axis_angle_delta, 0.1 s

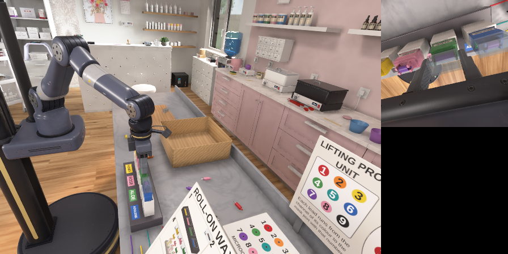R 418 -472 175, 0 0 -100, -1 -100 0, 49. Base. Camera 345 -1052 645, 34 81 -47, 93 -36 7

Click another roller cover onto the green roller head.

position: 0.0 0.0 -0.6; gripper: 3.8
base: 0.0 0.0 0.0
